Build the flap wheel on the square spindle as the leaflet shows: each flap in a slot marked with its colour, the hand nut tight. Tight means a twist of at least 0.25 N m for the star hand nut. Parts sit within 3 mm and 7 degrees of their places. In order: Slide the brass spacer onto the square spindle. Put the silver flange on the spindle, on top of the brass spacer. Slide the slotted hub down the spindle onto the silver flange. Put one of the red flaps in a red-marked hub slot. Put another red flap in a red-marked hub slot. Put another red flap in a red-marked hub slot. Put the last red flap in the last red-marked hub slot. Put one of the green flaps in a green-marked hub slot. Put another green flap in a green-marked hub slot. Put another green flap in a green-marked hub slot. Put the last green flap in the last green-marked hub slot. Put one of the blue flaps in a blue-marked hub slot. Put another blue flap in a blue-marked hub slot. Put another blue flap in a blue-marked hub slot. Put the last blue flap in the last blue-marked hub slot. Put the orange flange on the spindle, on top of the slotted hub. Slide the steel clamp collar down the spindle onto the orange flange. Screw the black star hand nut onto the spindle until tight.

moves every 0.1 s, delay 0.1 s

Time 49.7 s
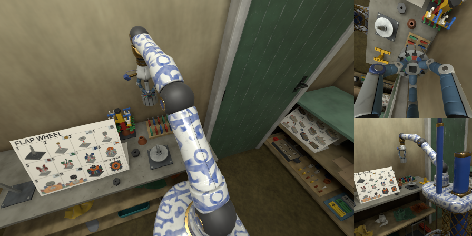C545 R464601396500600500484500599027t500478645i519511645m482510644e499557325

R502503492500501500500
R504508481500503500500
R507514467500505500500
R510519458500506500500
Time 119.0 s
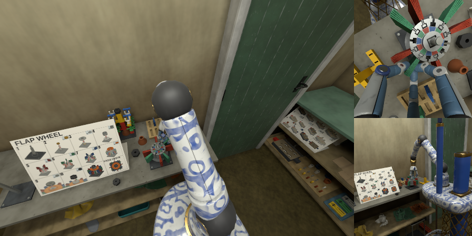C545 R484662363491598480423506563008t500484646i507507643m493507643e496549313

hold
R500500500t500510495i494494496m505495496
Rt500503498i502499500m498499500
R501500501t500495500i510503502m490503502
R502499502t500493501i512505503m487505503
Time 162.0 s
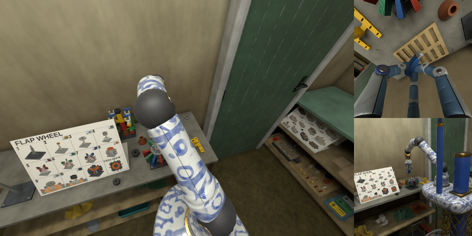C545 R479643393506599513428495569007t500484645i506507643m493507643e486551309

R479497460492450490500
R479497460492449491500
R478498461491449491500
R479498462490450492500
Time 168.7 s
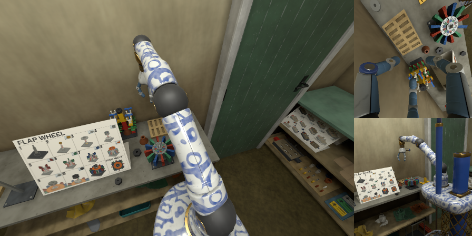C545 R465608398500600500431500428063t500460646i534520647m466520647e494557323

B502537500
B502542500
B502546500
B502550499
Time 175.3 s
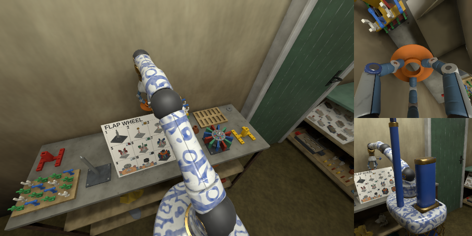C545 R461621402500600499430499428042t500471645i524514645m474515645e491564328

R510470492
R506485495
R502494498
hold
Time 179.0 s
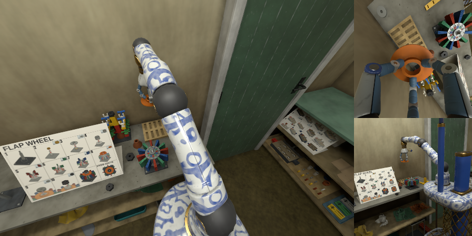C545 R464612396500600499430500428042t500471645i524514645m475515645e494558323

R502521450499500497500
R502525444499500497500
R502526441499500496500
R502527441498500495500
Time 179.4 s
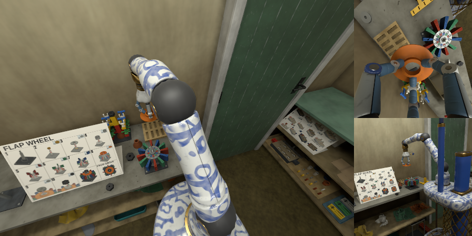C545 R465621376504600499430502428042t500471645i524514645m475515645e497545307

R502528442498500496500
R502529445498500496500
R502530449498500496500
R501529465499500497500
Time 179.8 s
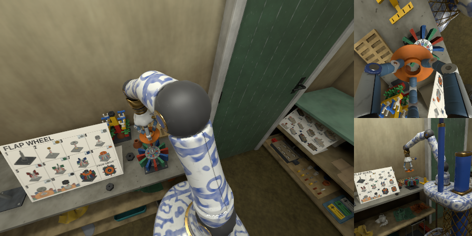C545 R465634352510599497431505428042t500471645i524514645m475515645e501538294

R501529481499500497500
R500530493
R500530498e484508508
R500522500
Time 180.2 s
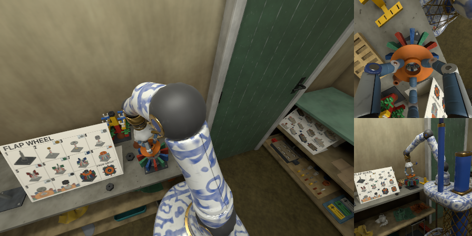C545 R465647344514599496431507428042t500471645i524514645m475515645e499538292

R500512500
R500505500
hold
hold
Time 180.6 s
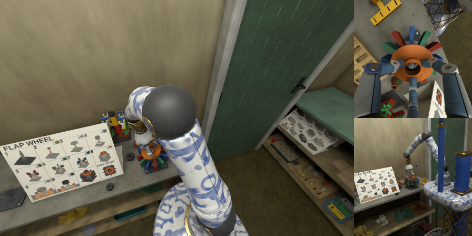C545 R465652344513599496431507428042t500471645i524514645m475515645e495540294

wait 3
R502501502499500501500
R502503503
R502505503499500501500
R501505501
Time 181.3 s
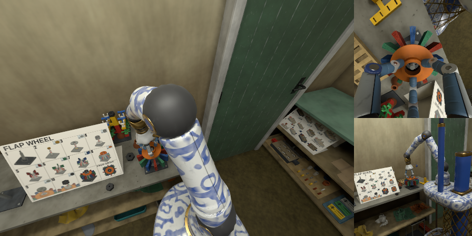C545 R466652345513599495431505428042t500471645i524514645m475515645e495540295

R502503499i465482478
R503500499
R503500499
R503500499
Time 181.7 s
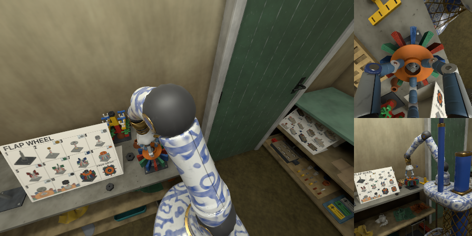C545 R466654345512599495431505428042t500471645i524514645m474515645e495540296

R503501500500500502500
R503501500501501505500
R502502500502501507500
R501503500502500507500
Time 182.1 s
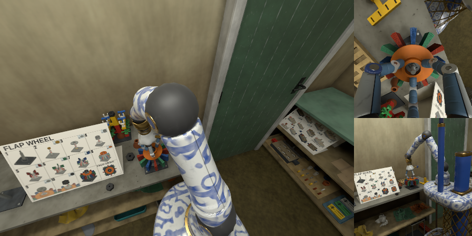C545 R467655345509600495431503428042t500471645i524515645m474515645e497540295

R501502500
R500500500500500502500
R500499500
hold
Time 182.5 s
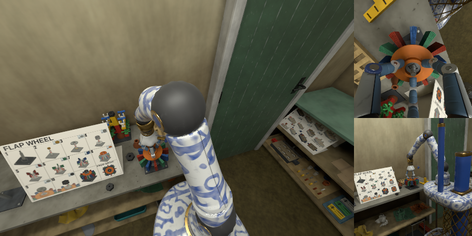C545 R467656344502600497430499428042t500471645i524515645m474515645e499539295

hold
hold
R500501500501500502500
R501503500501500503500t500519493i473485485m527485486
R501503500t500507498i490495497m510495497
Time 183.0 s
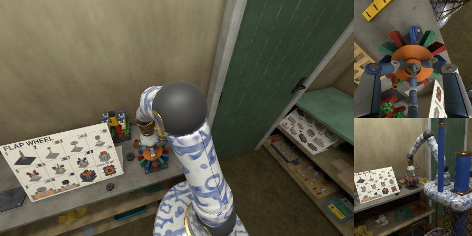C545 R467656345500600498431498428042t500471645i524515645m474515645e500538295

R500502500500500501500t500499500i500501500m500500501
R500501500i501501500m499501500
Rt500499500i501501500m499501500
Rt500498500i501501500m499501500
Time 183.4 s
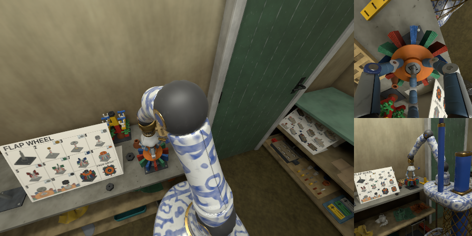C545 R467657345499600498430498428047t500469645i527516646m472517646e500538295

Rt500494500i506503500m495503500
Rt500491501i507504500m493503500
R500494500t500490501m492504500
R500483500t500491501m494503500
R501472501500505500500t500498501i502501501m498501501
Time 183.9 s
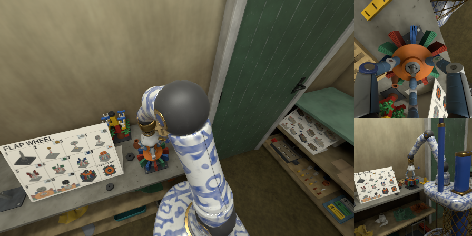C545 R467655344499600498430498428063t500459646i533519646m466520646e501538295

R502464502500512500500t500502501i501500501m501499501
R507471513500521500500m502499500
R516485530500530500500t500502500
R524500545499534499500
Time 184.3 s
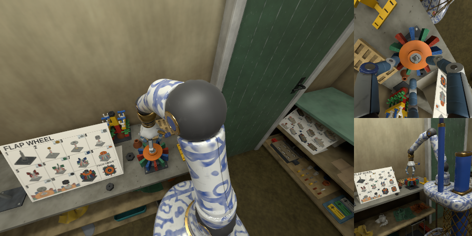C545 R469643349498600499416498445064t500460647i534520647m465520647e506535290

R529508553499535499500
R531513557500535500500
R532515558501535500500e485521536
R532517558501535500500
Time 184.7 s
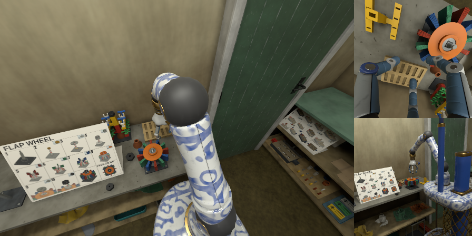C545 R482646370498600498400498494063t500460647i534520647m466520646e502540302

R531518557501535499500
R531519557502535500500
R531519557502535500500
R531520557502535500500
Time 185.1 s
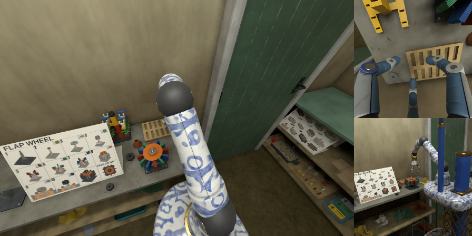C545 R495654394499600500410499544063t500460647i534520647m466520646e497553319

R531521557501535501500
R530522555502535501500
R529523553502535501500
R522524541502531501500
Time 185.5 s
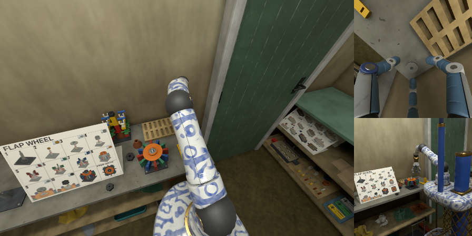C545 R508663417499600500443499582063t500460647i534520647m466520646e501572337

R513526525502525501500
R505522511502516500500
R501514504
R500507502
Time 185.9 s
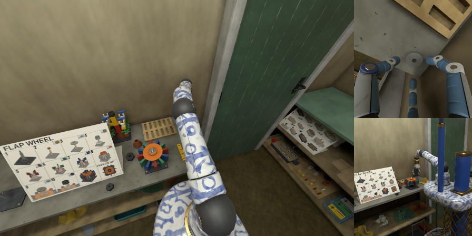C545 R513672426500600502471498596063t500460647i534520647m466520646e506588347

R500503500
hold
R500500500
hold
hold
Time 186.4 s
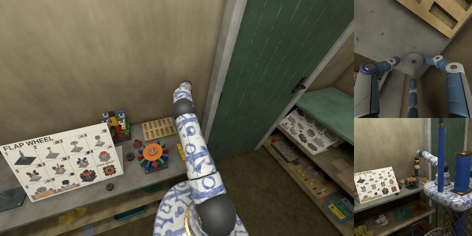C545 R513674427500600503471497596063t500460647i534520647m466520646e506588347

R500502500t500501500i499500500
R500510503i498499500m501499500
R499519505t500509498i489494497m511494497
R499519504t500502500i498499500m502499500
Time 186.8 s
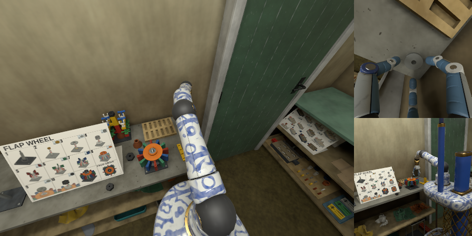C545 R513676428500600503471497596061t500461647i533519647m467519646e506590348

R500514501t500506499i492495498m507496499
R500509500t500498501i503502501m497502502
R500507500
Ri504503501
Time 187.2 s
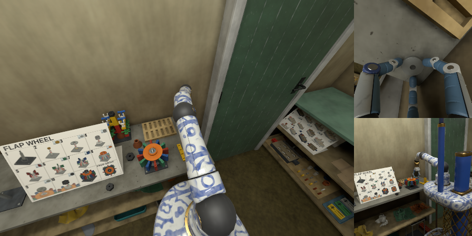C545 R513682428499600503471497596051t500466646i528516646m471517646e507594349

R500503500i502501501
R500503500t500504501i496498501m505497500
Ri496497500
Ri495497500
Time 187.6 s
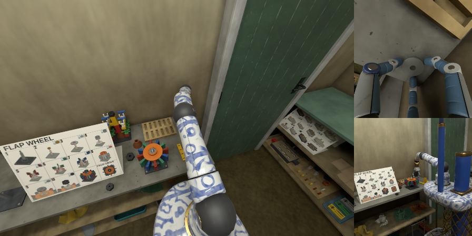C545 R513682428500600502471498596051t500467646i529517647m471517647e507595349

R500504501t500501499i498499499m501499499
Rt500509497i488493496m511493496
R500504501501500501500t500521492i475485487m524486487
Rt500530486i465479477m535480477
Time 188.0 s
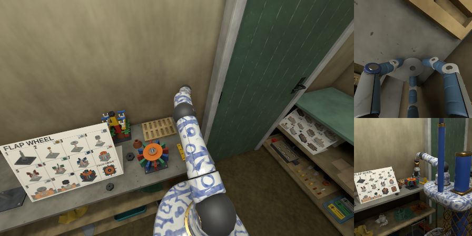C545 R513682428500600502471498596044t500468646i526515646m475514646e507595349

Rt500530486
Ri466481479m533482479
Rt500529487
hold
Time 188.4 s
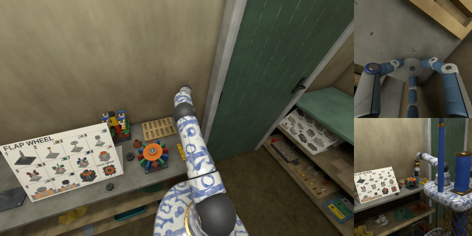C545 R513682428499600502471498596042t500470645i525515645m476513645e507595349

hold
R499496501
R499488501
R498478496e493484494
R495472488500500500500
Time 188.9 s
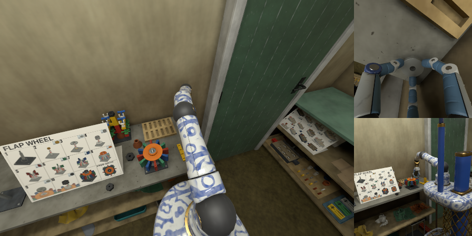C545 R513679428499600503471497596042t500470645i525515645m476513645e507593349

R486471474
R479472461
R475473452
R474473448i467479479m534482479
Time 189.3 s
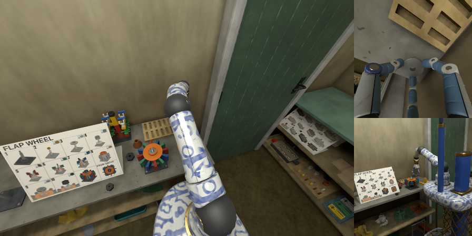C545 R507668416499600503471497596042t500470645i525515645m476513645e499578340

R473474447498500499500
R472475447
R472476447e487467456
R473476446498500500500e491469455
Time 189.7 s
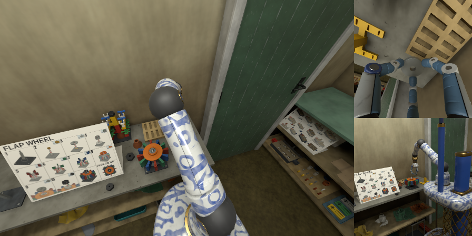C545 R495657394499600503471497596042t500470645i525515646m476514645e492559322

R473477446
R473477446
R472477446498500499500
R472478447
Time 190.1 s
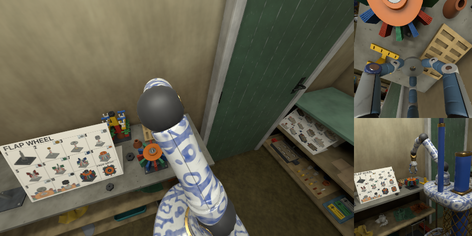C545 R484648372499600502471497596042t500470645i525515646m476514645e490546302

R473481448
R476486453498500500500
R483499467
R491511483
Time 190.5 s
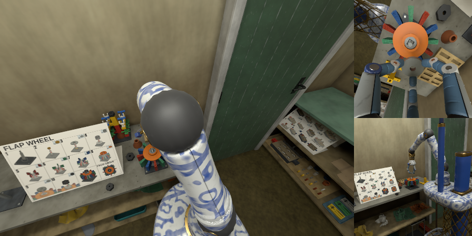C545 R473641352499600501471498596042t500470645i525515646m476514645e497537286

R496513494
R499509498499500500500
R500505499
R500502500
